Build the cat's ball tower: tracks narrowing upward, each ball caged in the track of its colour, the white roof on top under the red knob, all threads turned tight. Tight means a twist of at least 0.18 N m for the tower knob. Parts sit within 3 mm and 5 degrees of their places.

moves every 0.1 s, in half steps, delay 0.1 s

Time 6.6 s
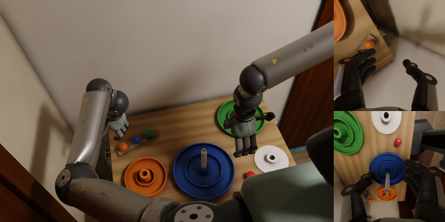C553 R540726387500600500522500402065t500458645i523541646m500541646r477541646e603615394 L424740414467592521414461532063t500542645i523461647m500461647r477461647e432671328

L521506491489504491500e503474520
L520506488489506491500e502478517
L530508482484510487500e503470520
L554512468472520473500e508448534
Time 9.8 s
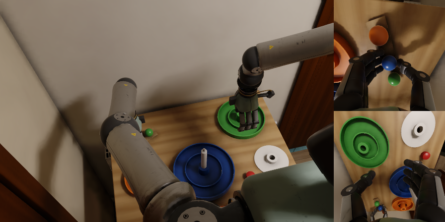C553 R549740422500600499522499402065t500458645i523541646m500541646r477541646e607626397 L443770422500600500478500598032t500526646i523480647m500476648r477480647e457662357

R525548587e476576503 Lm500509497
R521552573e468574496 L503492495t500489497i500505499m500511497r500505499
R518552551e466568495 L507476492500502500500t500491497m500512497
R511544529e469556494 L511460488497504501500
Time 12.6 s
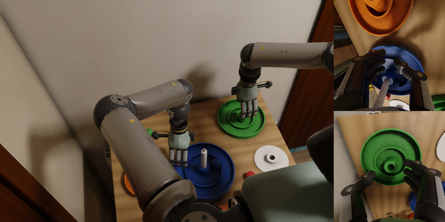C553 R555757445500600500522500402065t500458645i523541646m500541646r477541646e600647397 L488759390497596473511527596018t500518645i523483647m500483646r477483647e457647359

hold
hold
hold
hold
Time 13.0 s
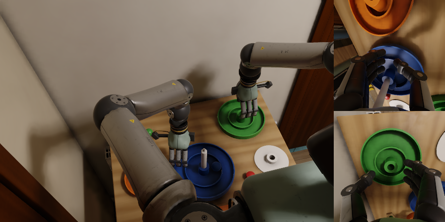C553 R555757445500600500522500403065t500458645i523541646m500541646r477541646e600647397 L488759390497596473511527596018t500518645i523483647m500483646r477483647e457647359

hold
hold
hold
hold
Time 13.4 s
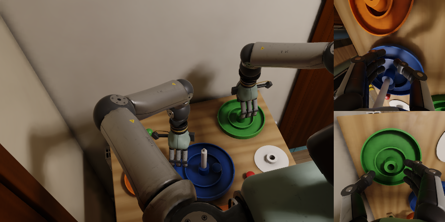C553 R555757445500600500522500403065t500458645i523541646m500541646r477541646e600647397 L488759390497596473511527596018t500518645i523483647m500483646r477483647e457647359

hold
R495488481496496503500t500502500i500498500m500498500r500498500 L488496514504494500500t500502500i500498500m500498500r500498500
R487478461492492502500i500499500m500499500r500499500 L473492533509488500500t500505500i500495500m500495500r500495500
R478478440491492504500t500507500i500497500m500497500r500497500 L457488549512486500500t500509500i500492500m500492500r500491500
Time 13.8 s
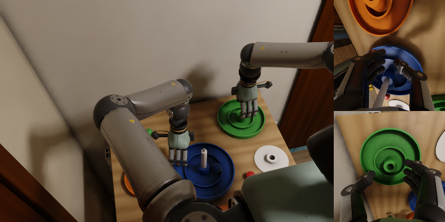C553 R554756444499600499523499403065t500458645i523541646m500541646r477541646e601646397 L487759392497597475510526596018t500519645i523483647m500483646r477483647e456647359

R475484422489492503500t500501500i500499500m500499500r500499500 L447488560513486501500t500511500i500490500m500489500r500489500
R473494412489490503500t500505500i500497500m500497500r500497500 L442488568513484501500t500512500i500488500m500488500r500488500
R472500409488490505500t500499500i500499500m500499500r500499500 L440488572513484501500t500512500i500488500m500488500r500488500
R471504404486490504500 L438488575513484501500t500512500i500488500m500489500r500489500
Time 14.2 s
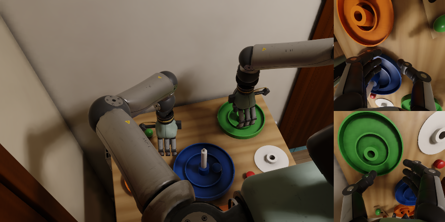C553 R549753429497600492530493405060t500461645i523539647m500539647r477539647e605643398 L476757405499599483499517599039t500529645i523473647m500472647r477472647e454646358

R472504407488490505500 L441488575512484502500
R471504404488488505500 L442496571512484502500
R472504407486490504500 L449506563513486501500
R467506406486490504500 L460518548513486501500
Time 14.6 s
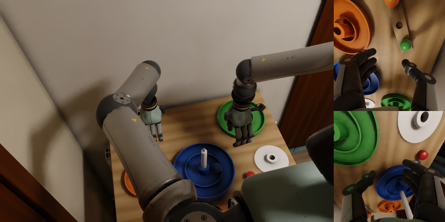C553 R542754408495598483538486409059t500461645i523538647m500538647r477538647e606644398 L462755421500600492487508599060t500539645i523461647m500462647r477462647e459648361

R463510413488490505500e472516496 L476526528512488502500
R451516427488490505500 L489518512508492502500
R441522449489490503500
R447522473489490503500
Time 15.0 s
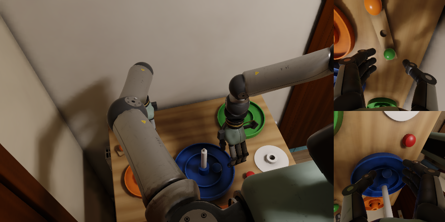C553 R533757390494596473545479413060t500461645i523538647m500538647r477538647e601648397 L455760429500600500478500598061t500540645i523461647m500461647r477461647e463654362

R461520488491492504500
R479510497
hold
hold
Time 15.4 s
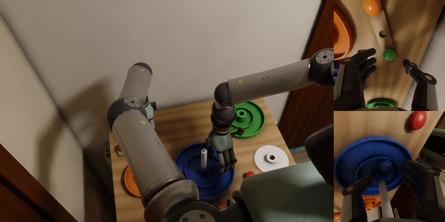C553 R524761386494594467550474418060t500461645i523538647m500538647r477538647e591653394 L455760430500600500478500598061t500540645i523461647m500461647r477461647e463654362

hold
hold
hold
L500498496
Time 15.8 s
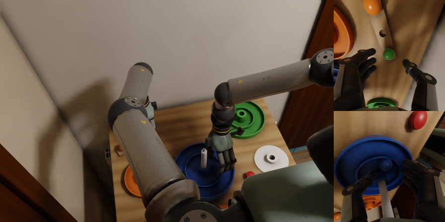C553 R524761386494594467550474417060t500461645i523538647m500538647r477538647e591653394 L455759430500600500478500598061t500540645i523461647m500461647r477461647e463654362

L501498494
R502498496
L503496495
hold
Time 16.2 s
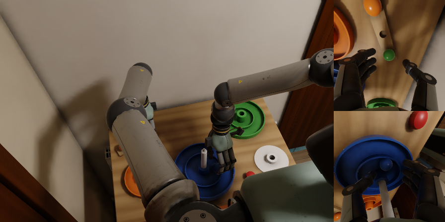C553 R524761386494594467550475417060t500461645i523538647m500538647r477538647e591653394 L455760429500600500478500598061t500540645i523461647m500461647r477461647e463654362

hold
R503514499498496499500t500503500i500497500m500497500r500497500
R503528499498494499500t500507500i500493500m500493500r500493500
R501530498t500510500i500490500m500490500r500490500
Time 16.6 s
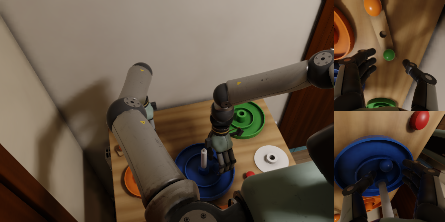C553 R524762386495594467551474418059t500461645i523538647m500538647r477538647e590654393 L455760429500600500478500598061t500540645i523461647m500461647r477461647e462654362

R503528499t500512500i500488500m500488500r500488500
R504520497t500512500i500488500m500488500r500488500
R504512497t500512500i500488500m500488500r500488500
Rt500503500i500499500m500499500r500499500
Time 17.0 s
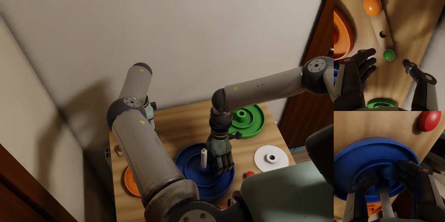C553 R524769386495594466552473419033t500473645i523524647m500524647r477524647e587658391 L455760429500600500478500598061t500540645i523461647m500461647r477461647e462654362

Rt500505498i500499499m500497499r500499499
R504502497t500509496i500498498m500494497r500499498
Rt500510496m500492497r500497498
Rt500511497i500495499m500490498r500496499
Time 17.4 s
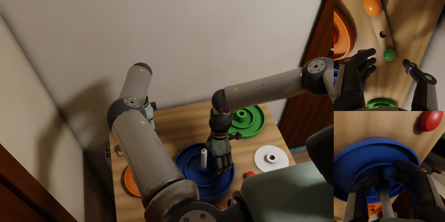C553 R523769386495594466552474419031t500476644i523521646m500525647r477520645e587658391 L455760429500600500478500598061t500540645i523461647m500461647r477461647e463654362

R505496498m500489498
R505478498
R507460504i500497499
R517454523507500492500
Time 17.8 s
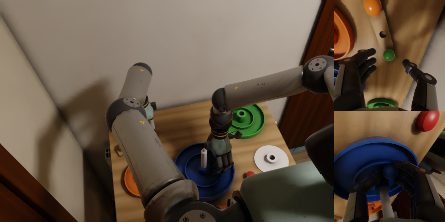C553 R524767386495594466552474419031t500478644i523518645m500526647r477517645e588657392 L455760429500600500478500598061t500540645i523461647m500461647r477461647e462654362

R528460545511500481500i500498499m500486496r500498500
R530474549515500474500
R522486542514500475500 L500498496
R512494523509500484500
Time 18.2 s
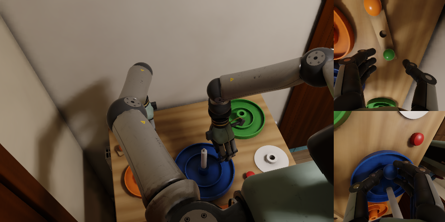C553 R529760396509596474548474417030t500478644i523517645m500526647r477516645e584650391 L455760429500600500478500598061t500540645i523461647m500461647r477461647e463654362

hold
hold
hold
hold
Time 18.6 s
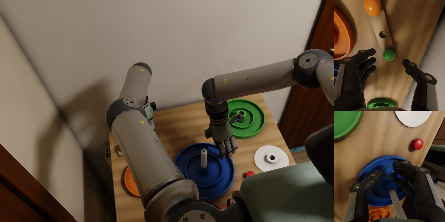C553 R530759398513596477547473416030t500478644i523517645m500526647r477515645e579649389 L455760429500600500478500598061t500540645i523461647m500461647r477461647e462654362

R501514498
R501530498
R502534496
R503530499e488536489
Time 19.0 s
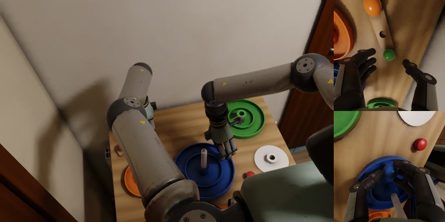C553 R530764398513596477547473416030t500478644i523517645m500526647r477515645e578651388 L455760429500600500478500598061t500540645i523461647m500461647r477461647e463654362

R504522497
R504512497
R504506497
hold
